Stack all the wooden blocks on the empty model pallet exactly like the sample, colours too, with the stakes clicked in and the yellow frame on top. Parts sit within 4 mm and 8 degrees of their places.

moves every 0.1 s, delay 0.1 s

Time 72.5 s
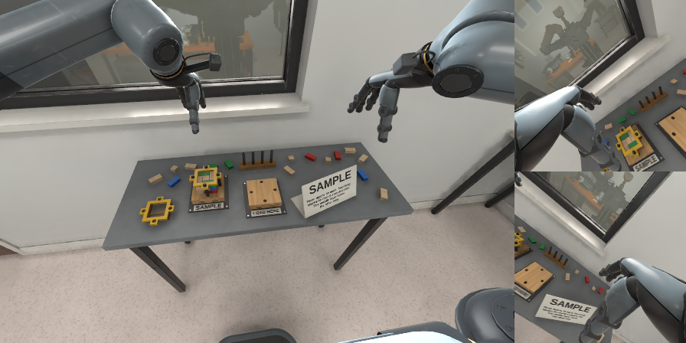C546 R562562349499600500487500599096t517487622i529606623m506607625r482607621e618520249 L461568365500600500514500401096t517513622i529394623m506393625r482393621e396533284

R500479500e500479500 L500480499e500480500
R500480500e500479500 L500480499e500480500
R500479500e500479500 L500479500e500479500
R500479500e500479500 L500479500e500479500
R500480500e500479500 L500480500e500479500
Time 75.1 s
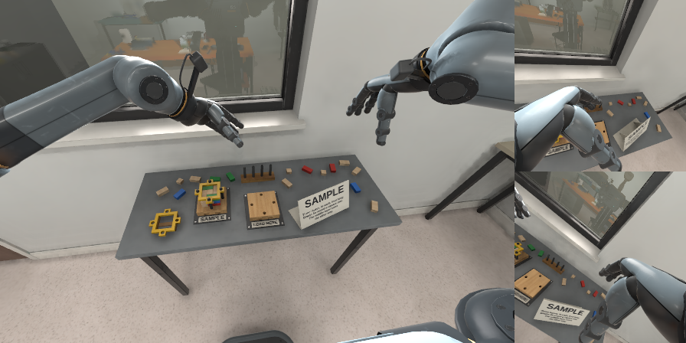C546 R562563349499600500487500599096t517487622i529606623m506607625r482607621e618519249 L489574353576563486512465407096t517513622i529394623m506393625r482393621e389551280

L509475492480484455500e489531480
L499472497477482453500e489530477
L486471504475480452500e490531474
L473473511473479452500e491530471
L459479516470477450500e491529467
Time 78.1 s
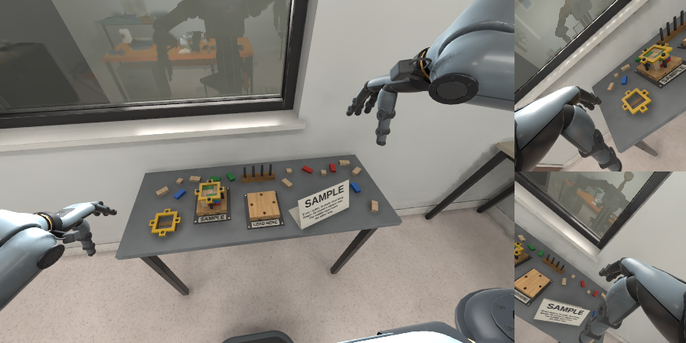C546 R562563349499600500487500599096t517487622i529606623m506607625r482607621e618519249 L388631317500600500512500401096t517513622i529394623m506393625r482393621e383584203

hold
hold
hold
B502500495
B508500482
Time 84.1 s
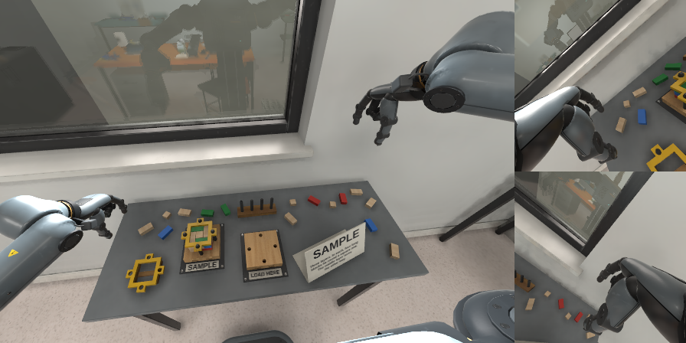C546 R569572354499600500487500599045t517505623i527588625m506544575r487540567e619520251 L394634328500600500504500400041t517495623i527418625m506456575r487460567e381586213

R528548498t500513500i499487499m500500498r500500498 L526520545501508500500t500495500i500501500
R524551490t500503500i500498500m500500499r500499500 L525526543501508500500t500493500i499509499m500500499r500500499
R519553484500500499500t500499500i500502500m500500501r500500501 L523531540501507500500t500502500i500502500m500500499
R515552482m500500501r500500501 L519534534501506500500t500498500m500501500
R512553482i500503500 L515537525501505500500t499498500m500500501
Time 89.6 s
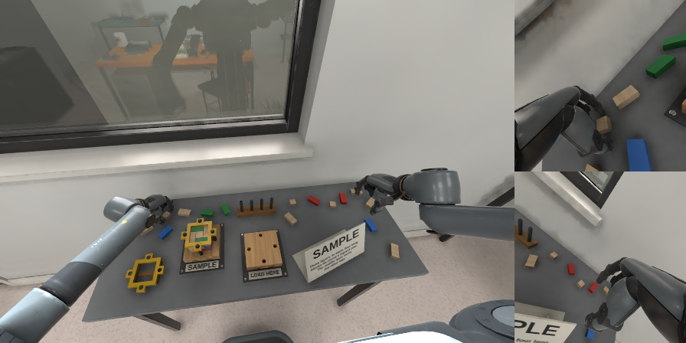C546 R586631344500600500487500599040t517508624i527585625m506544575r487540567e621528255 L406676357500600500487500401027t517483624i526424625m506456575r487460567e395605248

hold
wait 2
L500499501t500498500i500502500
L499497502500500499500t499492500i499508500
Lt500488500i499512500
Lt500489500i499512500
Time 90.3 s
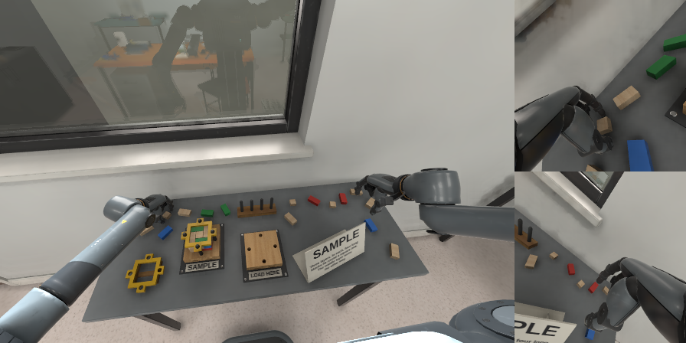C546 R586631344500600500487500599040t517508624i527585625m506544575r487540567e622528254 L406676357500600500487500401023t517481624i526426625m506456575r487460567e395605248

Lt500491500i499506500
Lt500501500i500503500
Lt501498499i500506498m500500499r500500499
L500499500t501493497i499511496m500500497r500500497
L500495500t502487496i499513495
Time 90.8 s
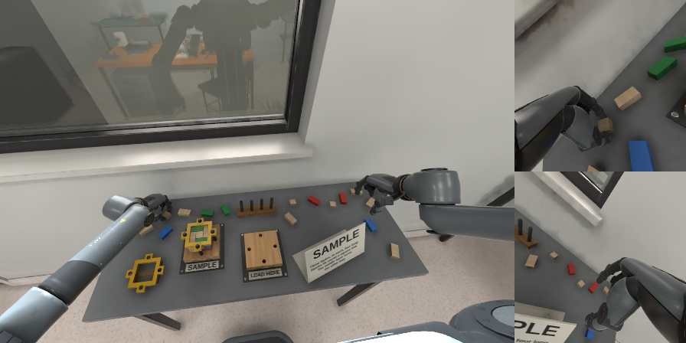C546 R586631344500600500487500599040t517508624i527585625m506544575r487540567e622528254 L406676357501600500487500401011t517473624i525436625m506456575r487460567e395605248

L500488500500501500500i499511496m500500497r500500497
L503476499500503500500t502487497m500500497r500500497
L507467497500505500500m500500497r500500497
L519461492500510500500m500500497r500500497
L533460487500514500500
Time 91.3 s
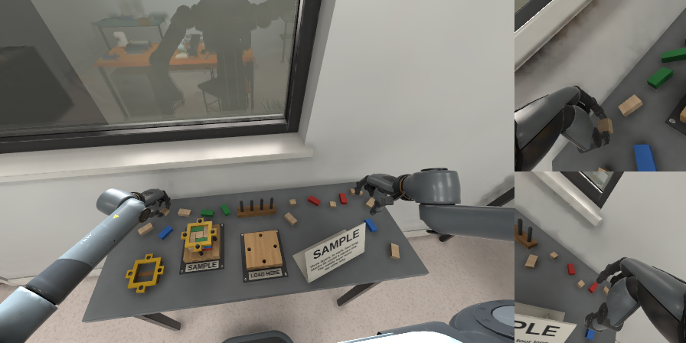C546 R586631344500600500487500599040t517508624i527585625m506544575r487540567e622528254 L407666357500600500483500402009t516472623i525438624m506456570r487460562e392602246

L544465483500515500500i499512496m500500497r500500497
L551473481499515500500
L554479481499516500500m500500497r500499498
L555483481499516500500
L557487479499516499500t503487497m500500497r500499499
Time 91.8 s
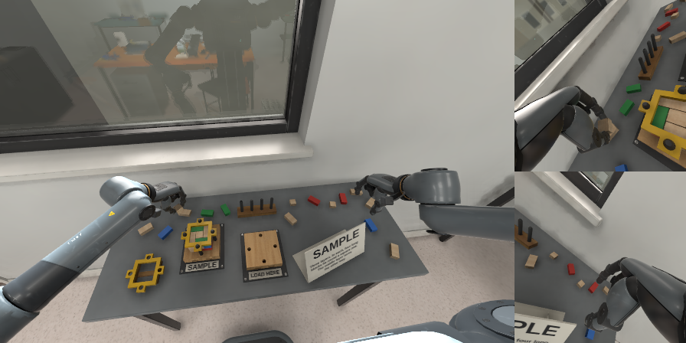C546 R586631344500600500487500599040t517508624i527585625m506544575r487540567e622528255 L431649349500600501457500410009t516472623i525438624m506456566r487460558e387597244

L558490479500516499500
L558493480500516499500
L557496480500515500500m500499500r500499499
L557499480500515500500
L558502479500516500500
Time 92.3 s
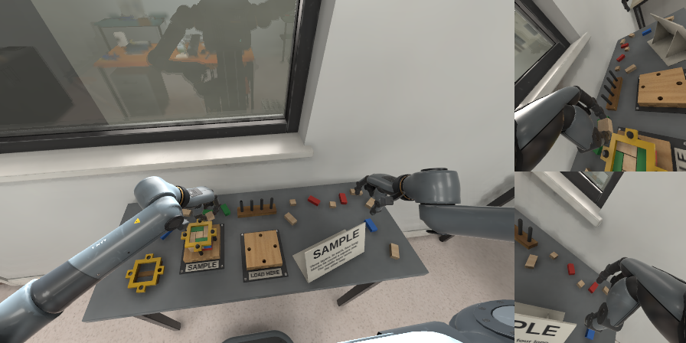C546 R586631344500600500487500599040t517508624i527585625m506544575r487540567e622528255 L462644338500600500432500427009t516472623i525438624m506456563r487458557e392601250

L557506479500516499500
L555511480500516499500
L549516483500515500500
L541520486500514500500
L528522490500512499500
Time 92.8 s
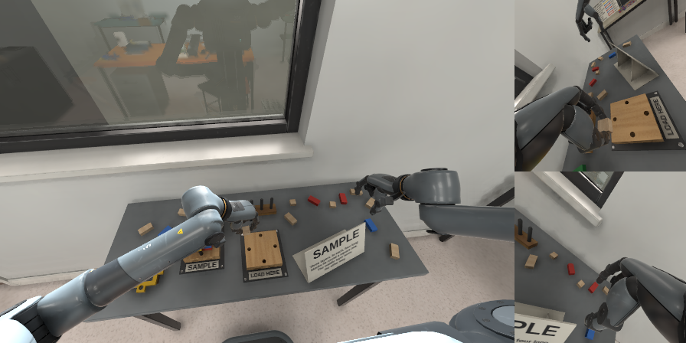C546 R586631344500600500487500599040t517508624i527585625m506544575r487540567e622528254 L493649327500600500413500450009t516472623i525438624m506455564r486458556e403607259

L517522493500509499500
L509517496500505499500
L503510499500503500500
L500505500t504488497r500499500
L500502500
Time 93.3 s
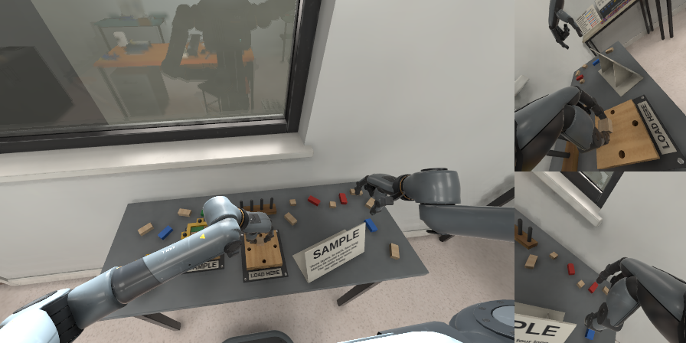C546 R586631344500600500487500599040t517508624i527585625m506544575r487540567e622528254 L502658323500600500407500463009t516472623i525438624m506455564r486458556e409609262

hold
hold
hold
L503508499500497500500
L506515499500494500500
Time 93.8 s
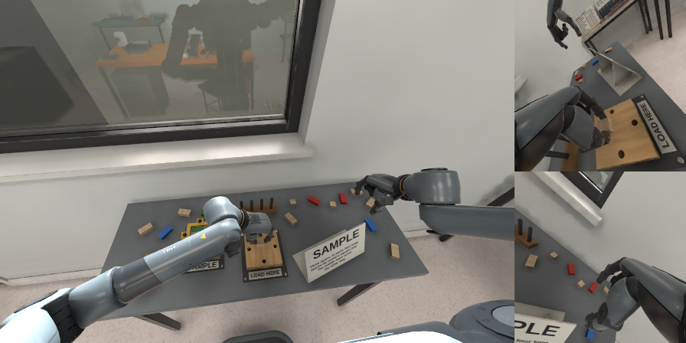C546 R586631344500600500487500599040t517508624i527585625m506544575r487540567e622528254 L502659323500600500407500464009t517472623i525438624m506455564r486457556e409609262

L505512499
L502507500
L500507500
L500508500
L500508500
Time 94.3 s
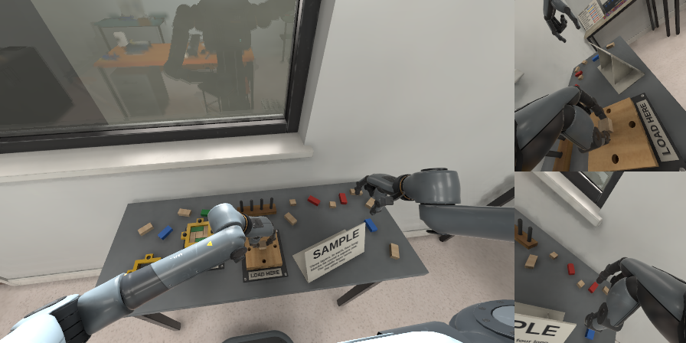C546 R586631344500600500487500599040t517508624i527585625m506544575r487540567e621528254 L504664323500600500409500459009t517472623i525438624m506455564r486457556e411612260

L500506500
L500504500
L500503500
L499503500
hold
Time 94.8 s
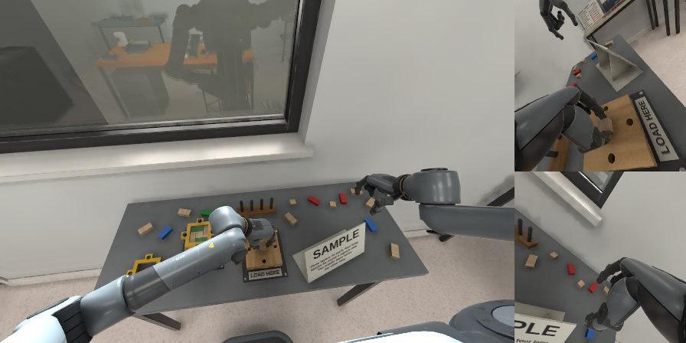C546 R586631344500600500487500599040t517508624i527585625m506544575r487540567e622528254 L504668323500600500409500459009t517472623i525438624m506455564r486457556e412612260

hold
L500500500
hold
hold
R501501504500502499500t500496500i500504500 Lt501494499i499506499
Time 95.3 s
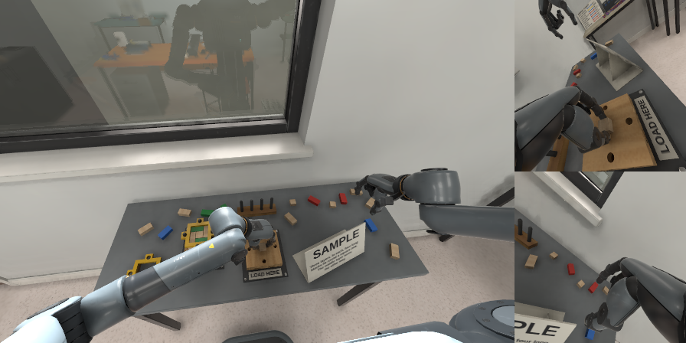C546 R586631344500600500487500599040t517508624i527585625m506544575r487540567e622528254 L504669323500600500409500459009t517472623i525438624m506455564r486457556e412612260

R502502509501505498500 L500501500t501500500i500501500
R504505519501507496500 Lt500501500i500499500
R508509531501509495500 Lt500502500i500499500
R510516542501511494500 L500501500t500502500i500498500
R512523549501513493500 Lt500503500i500497500
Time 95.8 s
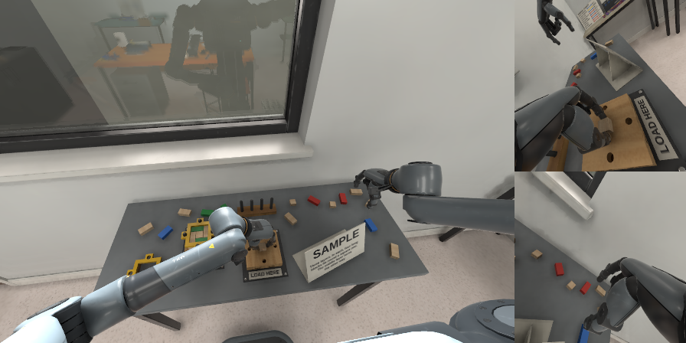C546 R589634354506600501499499600046t517504624i527589625m506544575r487540567e623535260 L504669323500600500409500459012t517474623i525436625m506455564r486457556e412612260

R512530549501513493500 L500499500t500508500i501491500m500501504r500502504
R511535546502512493500 L500496500t500513500i501486500m500500506r500503506
R509540537501510493500e483544533 L500490500t500516500i501483500m500500506r500502507
R507540526501508494500 L498483500500499500500t500511500m500500506r500501506
R504536517501506496500 L493473502500495500500m500501505
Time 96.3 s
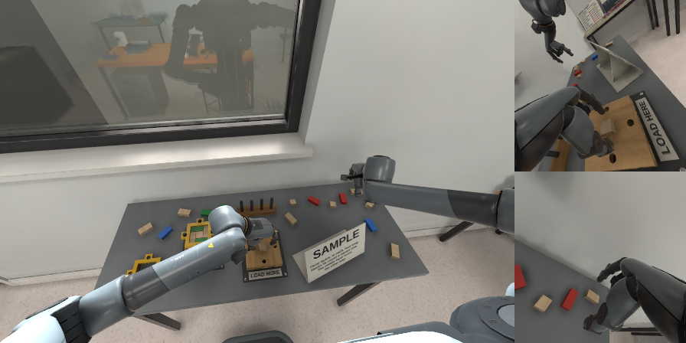C546 R595650375517599498519498598046t517504624i527589625m506544575r487540567e618561279 L504667323500600500409500459032t517487624i526422625m506455569r487460562e412612259

R502530508501504497500 L486466504500491500500
R501520503 L473463507500487500500i500499500m500500502r500500501
R501512500 L460465510500485500500r500500501
R500505500 L452469510499484500500
L448473509499484500500
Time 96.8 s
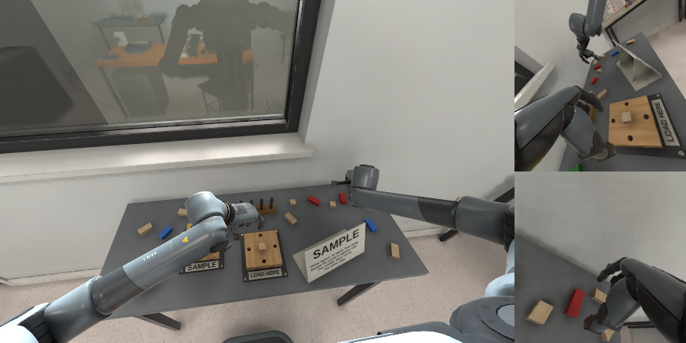C546 R596664381521598498525497597046t517504624i527589625m506544575r487540567e612572285 L489648327500600501420501440041t516493623i527415625m506456574r487460566e404609256

R500500500 L445477508500484500500
L444480506500484500500
L443483503499485500500
L443485502499485500500
L442486500500485501500
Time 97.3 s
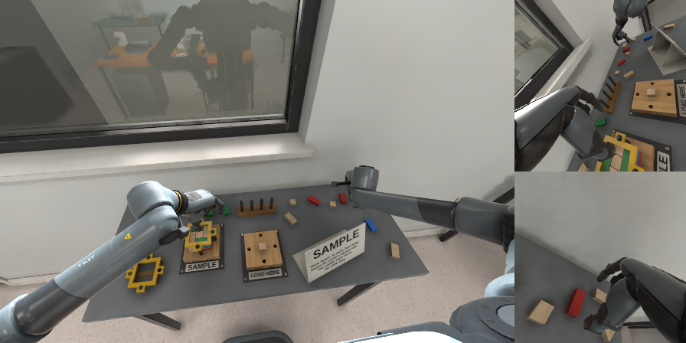C546 R596664381521598498525496597046t517504624i527589625m506544575r487540567e612573285 L459636330501600500441501419041t516493623i527415625m506456575r487460567e390601243

L442487498500485501500
L441489496500484500500
L442490494500484500500e490483468
L442492492499484501500e493484468
L442493490499484501500e495485468
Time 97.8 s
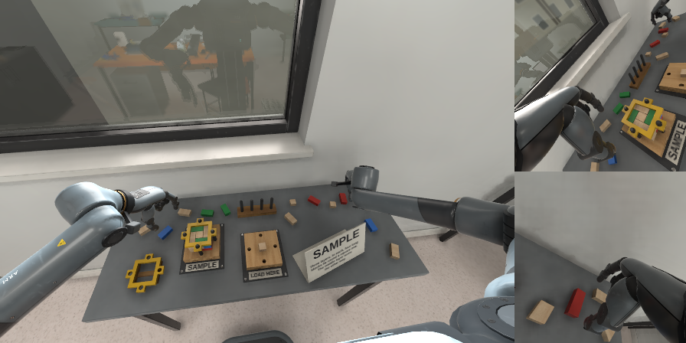C546 R596664381521598498525496597046t517504624i527589625m506544575r487540567e612573285 L427629328501600501467501406041t516493623i527415625m506456575r487460567e381590226

L441495488500483501500e498487467
L444498486500483500500e502492470
L449500485499484500500e505496473
L456503485499485501500
L466506488499487501500
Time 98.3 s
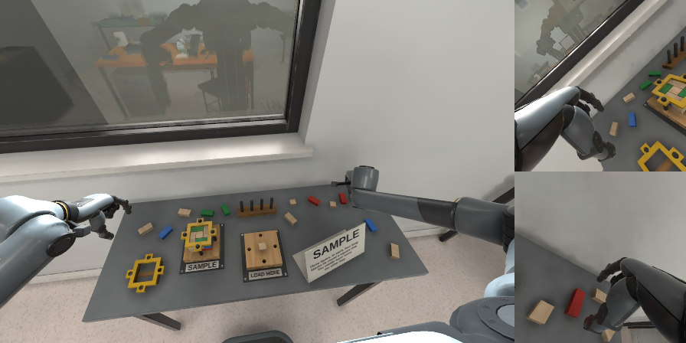C546 R596665381521598498525496597046t517504624i527589625m506544575r487540567e612573285 L398628321501600500497500400041t516493623i527415625m506456575r487460567e381585209

L475508491500489501500
L486507494500492500500
L494505497500495500500
L498503499
R500500500 L500502500
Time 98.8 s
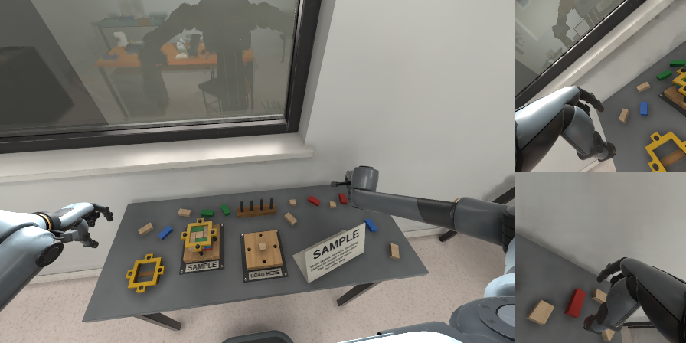C546 R596665381521598498525496597046t517504624i527589625m506544575r487540567e612573285 L388631317501600500513500401041t516493623i527415625m506456575r487460567e384587203

L500501500
hold
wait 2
R496499498
R492500496500501500500
R488503494
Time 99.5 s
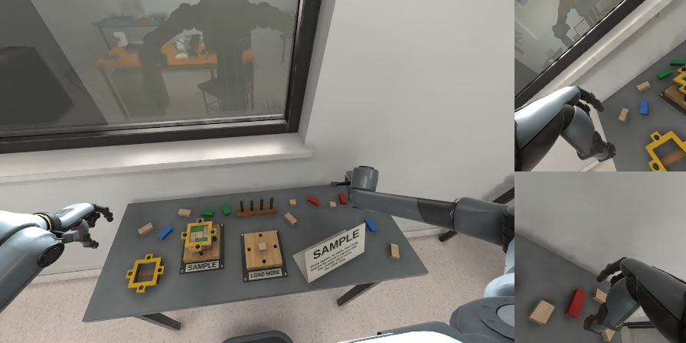C546 R596665381521598498525496597046t517504624i527589625m506544575r487540567e612573285 L388631317501600500513500401041t516493623i527415625m506456575r487460567e384587203

R486507493
R490508495
R495507497
R499504499
R500502500
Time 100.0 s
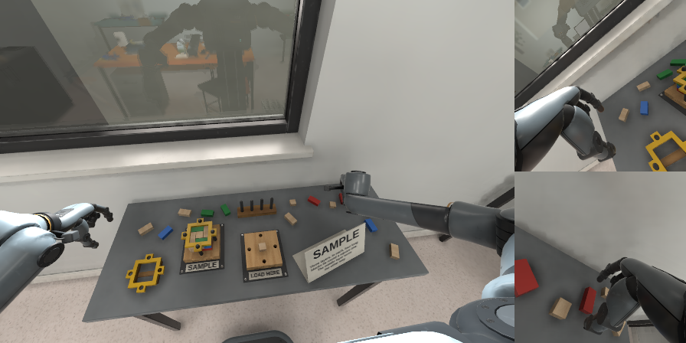C546 R590667378521598498526496596046t517504624i527589625m506544575r487540567e612575284 L388631317501600500513500401041t516493623i527415625m506456575r487460567e384587203

hold
R500500500
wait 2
R501501500
R502503501
R503505501
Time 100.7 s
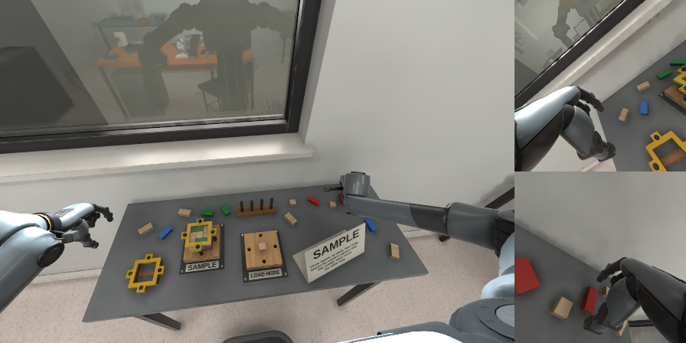C546 R590668378521598498526496596046t517504624i527589625m506544575r487540567e611576285 L388631317501600500513500401041t516493623i527415625m506456575r487460567e384587203

R503505501
R502505501
R501505501
R501505501
R501505500
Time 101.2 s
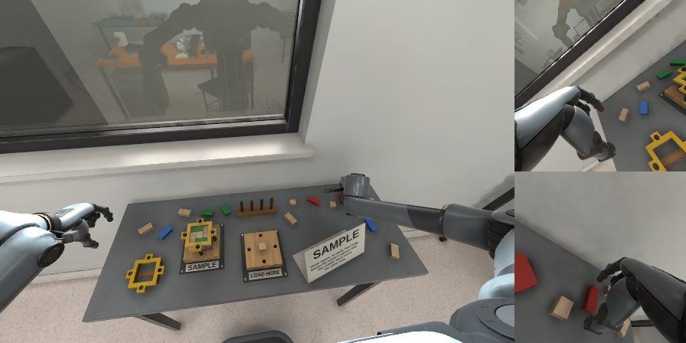C546 R592671379521598498526496596046t517504624i527589625m506544575r487540567e610578285 L388631317501600500513500401041t516493623i527415625m506456575r487460567e384587203

R501505500
R501505500
R500505500
R500505500
R500504500
